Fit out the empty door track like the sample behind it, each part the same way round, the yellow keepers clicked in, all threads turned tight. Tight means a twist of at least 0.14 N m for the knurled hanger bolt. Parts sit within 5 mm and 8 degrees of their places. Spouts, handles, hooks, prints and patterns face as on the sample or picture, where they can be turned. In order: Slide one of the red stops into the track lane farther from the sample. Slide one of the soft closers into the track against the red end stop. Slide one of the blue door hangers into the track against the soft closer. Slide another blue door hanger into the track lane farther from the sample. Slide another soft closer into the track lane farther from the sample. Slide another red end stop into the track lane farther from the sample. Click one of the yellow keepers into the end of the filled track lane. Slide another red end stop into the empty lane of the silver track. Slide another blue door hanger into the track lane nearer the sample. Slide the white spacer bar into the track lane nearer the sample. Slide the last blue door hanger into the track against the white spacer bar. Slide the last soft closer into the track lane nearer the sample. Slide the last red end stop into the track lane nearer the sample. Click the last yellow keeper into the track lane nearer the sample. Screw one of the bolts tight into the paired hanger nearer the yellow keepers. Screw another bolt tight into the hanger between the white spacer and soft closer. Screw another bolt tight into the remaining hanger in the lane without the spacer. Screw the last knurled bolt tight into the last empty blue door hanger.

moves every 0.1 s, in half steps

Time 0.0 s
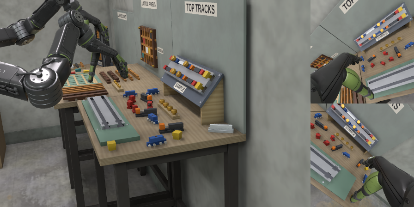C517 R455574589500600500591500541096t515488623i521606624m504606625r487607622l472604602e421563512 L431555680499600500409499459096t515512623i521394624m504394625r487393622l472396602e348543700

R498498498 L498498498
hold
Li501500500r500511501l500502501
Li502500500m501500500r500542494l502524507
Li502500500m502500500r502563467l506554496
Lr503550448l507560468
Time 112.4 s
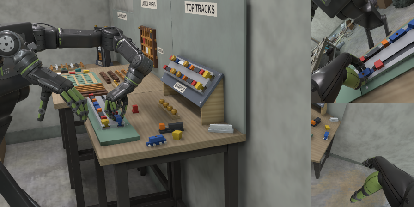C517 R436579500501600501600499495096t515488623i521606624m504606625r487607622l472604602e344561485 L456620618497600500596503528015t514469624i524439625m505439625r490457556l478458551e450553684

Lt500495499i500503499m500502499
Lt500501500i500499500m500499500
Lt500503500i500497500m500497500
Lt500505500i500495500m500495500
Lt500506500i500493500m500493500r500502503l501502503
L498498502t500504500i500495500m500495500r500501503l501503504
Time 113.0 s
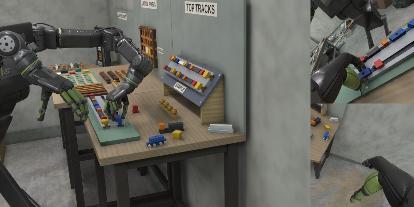C517 R436579500501600501600499495096t515488623i521606624m504606625r487607622l472604602e344561485 L456620618497600500596503528026t514474624i524433625m506433625r490457557l478458551e450553684

Lr500502506l500501504
Lt501500500l500501502
Lm501500500l501502503
Lr500500502l501502503
Lr500500502
Lr500500502
Lr500500502l501499501
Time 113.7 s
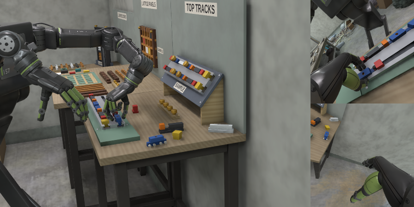C517 R436579500501600501600499495096t515488623i521606624m504606625r487607622l472604602e344561485 L456620618497600500596503528030t515476624i524431625m507431625r490460565l479462558e450553684

Rr500499500
Ri501500500m501500500r500480501l501492504 Ll500499501
Ri502500500m502500500r501448487l503463506
Ri502500500r502438457l507439486
Rr502459447l506448460
Rl504474456
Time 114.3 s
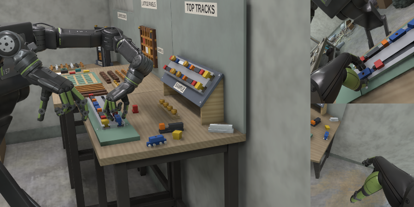C517 R436579500501600501600499495096t515488623i523605624m506606625r489540582l478543589e344561485 L456620618497600500596503528030t515476624i524431625m507431625r490459566l478461559e450553684

Rr501499488l500497475
Rr500500498l501500492
Rr500500498l501500498 L498496502
Rl501500498 L499484504
Rr500500498l500500498 L499470508500498500500
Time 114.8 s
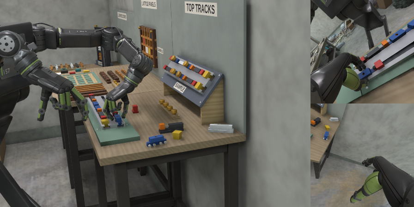C517 R436579500501600501600499495096t515488623i523606624m506606625r490540568l479539563e344561485 L456619618497600500596503527030t515476624i524431625m507431625r490459566l478461559e450552684

Rr500500498l500500498 L500450526500490498500
Rl500500498 L501434546500484498500
Rr500501499 L503436566500480498500e475466573
L504450574502478498500e469470572
L503472558502482498500
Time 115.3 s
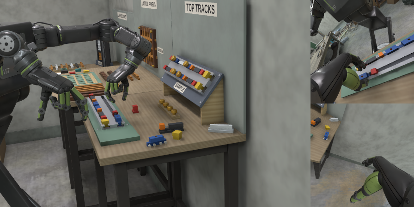C517 R436579500501600501600499495096t515488623i523606624m506606625r490540566l479539560e344561485 L457605629499600500592501540030t515476624i524431625m507431625r490459566l478461559e445545700

L499490533502488500500
L500498512
L500498502500498500500
hold
hold
